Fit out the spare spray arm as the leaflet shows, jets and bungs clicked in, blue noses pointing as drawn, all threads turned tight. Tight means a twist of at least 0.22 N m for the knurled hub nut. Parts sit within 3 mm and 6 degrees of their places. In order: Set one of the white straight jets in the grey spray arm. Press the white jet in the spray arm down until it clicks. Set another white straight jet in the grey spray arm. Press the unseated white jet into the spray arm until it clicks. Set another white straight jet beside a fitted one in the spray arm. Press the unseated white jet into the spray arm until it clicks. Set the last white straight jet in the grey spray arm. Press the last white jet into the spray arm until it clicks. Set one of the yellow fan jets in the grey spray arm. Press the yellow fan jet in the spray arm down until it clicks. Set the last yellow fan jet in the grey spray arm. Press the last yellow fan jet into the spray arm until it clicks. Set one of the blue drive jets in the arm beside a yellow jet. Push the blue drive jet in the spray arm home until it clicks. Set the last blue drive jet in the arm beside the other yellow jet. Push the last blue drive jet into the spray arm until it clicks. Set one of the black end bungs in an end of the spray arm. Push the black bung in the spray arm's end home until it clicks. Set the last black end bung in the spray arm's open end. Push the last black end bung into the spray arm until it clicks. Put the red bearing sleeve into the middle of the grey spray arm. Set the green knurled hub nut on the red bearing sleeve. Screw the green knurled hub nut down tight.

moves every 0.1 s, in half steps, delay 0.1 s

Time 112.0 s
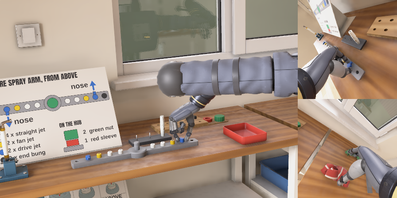C514 R664566628500600500482500598096t515488623i521606624m504606625r487607622l472604602e739551585 L520621589500600500599500488005t515468624i515439626m506457574r490460566l479461559e513554514

Lt501491497i501509497m500500497r500500497l501499498
Lt501489497i501509497
Lm500500497r500500497l501499497
L500500500500496500500t501489497i501509497m500500497r500500497
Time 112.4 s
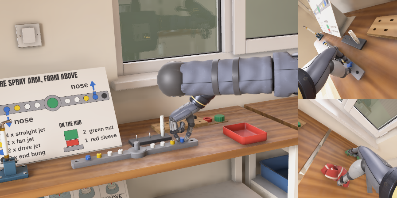C514 R664566628500600500482500598096t515488623i521606624m504606625r487607622l472604602e739551585 L520621589500600500599500488003t515467624i516441625m506456572r490460563l479460557e513554514

L500500500500490500500m500500497l500500498
L500500500500490500500t501495499i501505499m500500499r500500499
Lt500501500i500501500m500500502r500500502l500500501
Lt500502500i500499500r500500502
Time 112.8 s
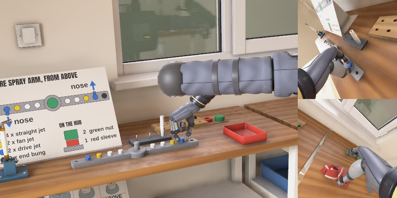C514 R664566628500600500482500598096t515488623i521606624m504606625r487607622l472604602e739551585 L520621589500600500600500493004t515467624i516440625m506456569r490460561l479460555e513554515

Lt500503500i499497500
hold
Li500498500
Li500498500r500500501l500500501
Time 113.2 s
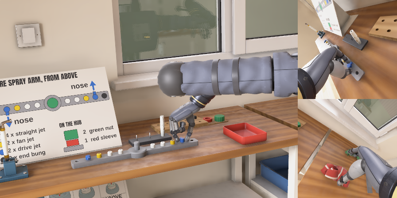C514 R664566628500600500482500598096t515488623i521606624m504606625r487607622l472604602e739551585 L520621589500600500600500493008t514470624i516438625m506456572r490460563l479460557e513554515

Li500498500
L500494500i500498500m500500501r500500502l500500501
L500484500t501501500m500500502l500500501
L500480500
L500482500i499499500r500500501l500500501
L500486500m500500501
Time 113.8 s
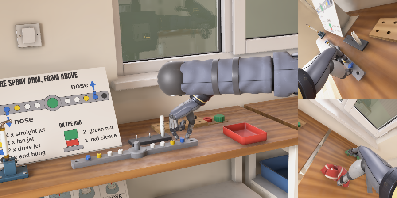C514 R664566628500600500482500598096t515488623i521606624m504606625r487607622l472604602e739551585 L520619589500600500600500493010t515471624i516436625m506456573r490460565l478460558e513554515

hold
Li500499500l501501501
Lr500500501
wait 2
L501508499
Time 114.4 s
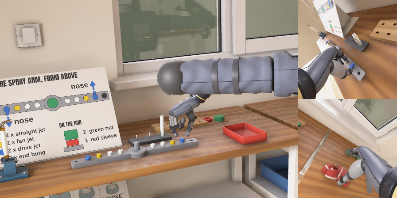C514 R664566628500600500482500598096t515488623i521606624m504606625r487607622l472604602e739551585 L520617589500600500600500493011t515471624i515435625m506456574r490460566l479461560e513553515

L501516499499500501500
L500520500
L500516500
L500510500
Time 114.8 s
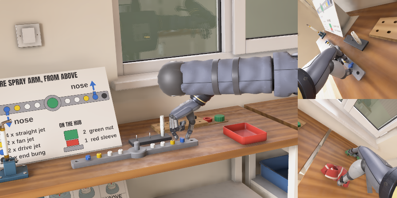C514 R664566628500600500482500598096t515488623i521606624m504606625r487607622l472604602e739551585 L520620589500600500600500493011t515471624i515435625m506456574r490460566l479461560e513554515

hold
hold
Lt500497500i500503500
Lt500496500i500504500
Li500504500
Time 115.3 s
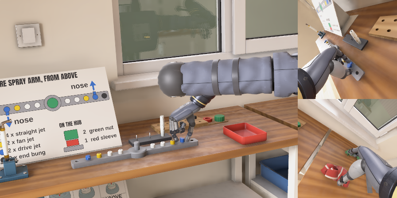C514 R664566628500600500482500598096t515488623i521606624m504606625r487607622l472604602e739551585 L520621589500600500600500493010t515470624i515435625m506456574r490460566l479461560e513555516

Lt500497500i501505500
Lt500497500i501505500
Lt499500500i500501500
Lt500495498i500505498m500500499r500499499l500500499
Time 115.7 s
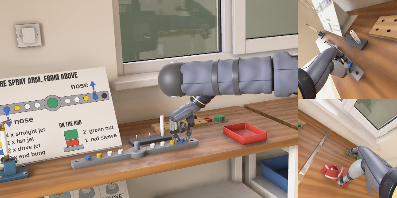C514 R664566628500600500482500598096t515488623i521606624m504606625r487607622l472604602e739551585 L520621589500600500600500493005t515468624i516440626m506456574r490460566l479461560e513555516

Lt501491497i501509497m500500497r500500497l500500497
L500500500500498500500t502489497i502510497l501500497
L501500499500486500500i502510497m500500497r500500497
L501500499500476500500t501492498i501508498l500500499
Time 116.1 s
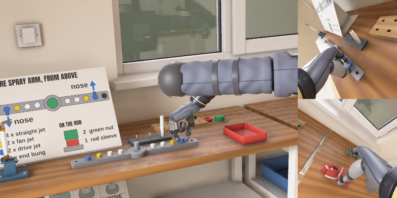C514 R664566628500600500482500598096t515488623i521606624m504606625r487607622l472604602e739551585 L520621589500600500600500494003t515467624i516441625m506456572r490460564l479461557e513555516

L500500500500482500500t500498499i500503499m500500501r500500501l499500500
Lt500501500i500499500l500500501
L500498500500498500500t500502500i500498500l500500501
Lt500503500i500497500
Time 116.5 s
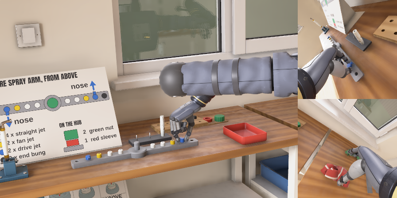C514 R664566628500600500482500598096t515488623i521606624m504606625r487607622l472604602e739551585 L520621589500600500600500506005t515468624i516440626m506456572r490460564l479461557e514555518

Li499498500
Li499497500
Lm500500501r500500501l500500501
Lt500501500i500498500r500500502l500500502
Lm500500501
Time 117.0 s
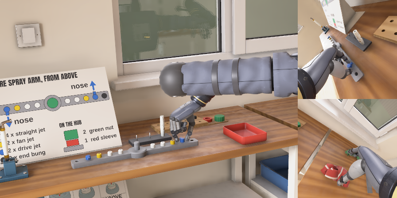C514 R664566628500600500482500598096t515488623i521606624m504606625r487607622l472604602e739551585 L520621589500600500600500506010t515470624i515436626m506456573r490460565l478461558e514555518

Li500499500m500501501
L500492500
L500482500
L500480500
L501484499
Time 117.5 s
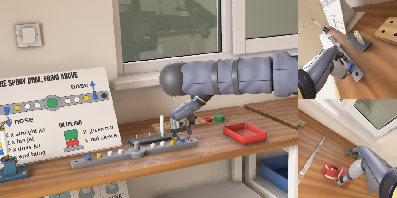C514 R664566628500600500482500598096t515488623i521606624m504606625r487607622l472604602e739551585 L520619589500600500600500506010t515471624i515435626m506457574r490460566l478461559e514555518

L501490499
L500496500
hold
hold
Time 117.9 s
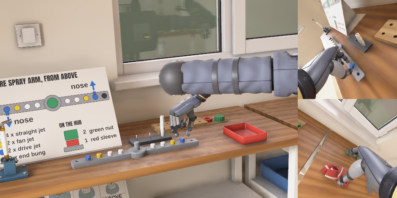C514 R664566628500600500482500598096t515488623i521606624m504606625r487607622l472604602e739551585 L520617589500600500600500506010t515471624i515435626m506457574r490460566l478461559e514554518

L499510499
L499518499
L499520499
L500516500e501498504
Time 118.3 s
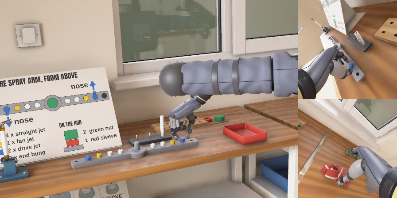C514 R664566628500600500482500598096t515488623i521606624m504606625r487607622l472604602e739551585 L520620589500600500600500506010t515471624i515435626m506457574r490460566l478461559e514555518

L500510500
hold
hold
Lt500497501i500504500
Lt500496501i500505500
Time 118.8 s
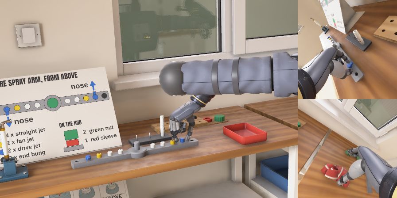C514 R664566628500600500482500598096t515488623i521606624m504606625r487607622l472604602e739551585 L520621589500600500600500506010t515471624i515435626m506457574r490460566l478461559e514555518

Lt500496500i500505500
Lt500494500i501506500
Lt500499500i501503500
Lt500495498i501505498
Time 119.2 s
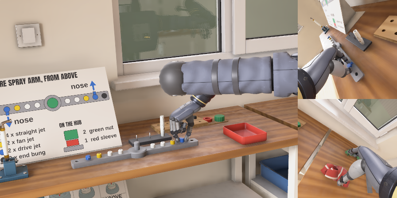C514 R664566628500600500482500598096t515488623i521606624m504606625r487607622l472604602e739551585 L520621589500600500600500506005t515468625i515440626m506457574r490460566l478461559e514555518

Lt501490496i501509496m500500497r500500498l501499498
Lt501487496i501511496r500500497
Lm500500497l501499497
L500500500500492500500m500500497r500500497
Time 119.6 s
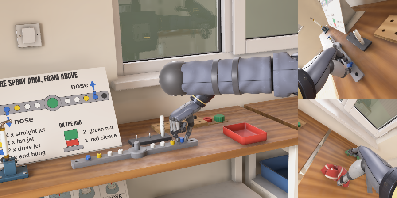C514 R664566628500600500482500598096t515488623i521606624m504606625r487607622l472604602e739551585 L520621589500600500600500506003t515467624i516441625m506457572r490460564l479460558e514555518

L500500500500484500500t501491498i501508498
L501500501500488500500t500497499i500503499m500500501r500500501l500500501
Lt500501500i500499500
Lt500502500i500498500
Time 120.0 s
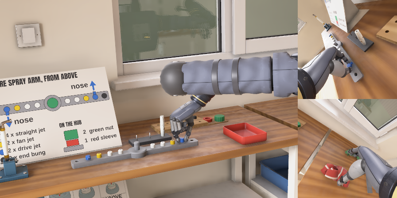C514 R664566628500600500482500598096t515488623i521606624m504606625r487607622l472604602e739551585 L520621589500600500599500514003t515467624i516441626m507456570r491460562l479460556e515555520

Lt500503500i500497500
Lt500503500i499497500
hold
hold
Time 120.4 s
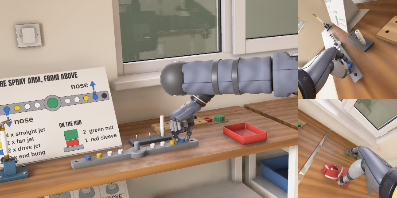C514 R664566628500600500482500598096t515488623i521606624m504606625r487607622l472604602e739551585 L520621589500600500599500514008t515470624i515438626m507456571r491460564l479460557e515555520

Li500498500
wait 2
Li500499500m500500501r500500501l500501501
L499498499
L499490499m500500502r500500501
L500480500r500500501l500500501
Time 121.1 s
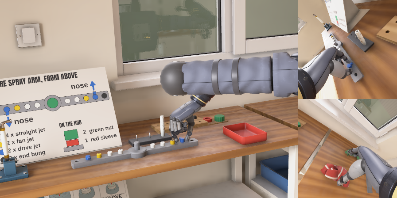C514 R664566628500600500482500598096t515488623i521606624m504606625r487607622l472604602e739551585 L520621589500600500599500514010t515471624i515436626m507456572r491460564l479461558e515555520

L500480500
L501484499m500500501r500499501l500500501
L501490499
L500496500
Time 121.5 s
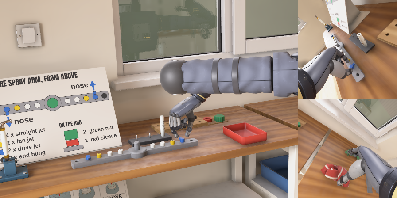C514 R664566628500600500482500598096t515488623i521606624m504606625r487607622l472604602e739551585 L520617589500600500599500514011t515471624i515435626m507456574r491460565l479461559e515554519

hold
hold
L492498497
L482498495
L478500494501500499500
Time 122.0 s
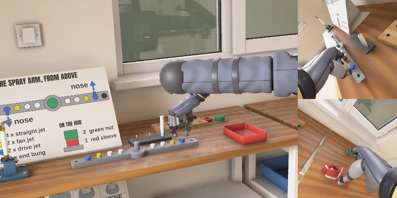C514 R664566628500600500482500598096t515488623i521606624m504606625r487607622l472604602e739551585 L519617588500600500599500514011t515471624i515435626m507456574r491460566l479461559e514554519

L479502492
L487504495
L497506500
L499512501
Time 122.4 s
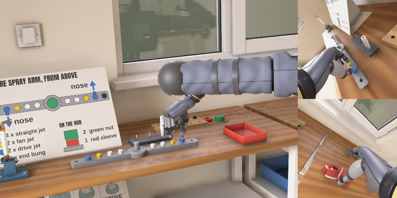C514 R664566628500600500482500598096t515488623i521606624m504606625r487607622l472604602e739551585 L515617587501600500599499514011t515471624i515435626m507456574r491460566l479461559e513554516

L497518500
L497522497
L494532497
L494538497
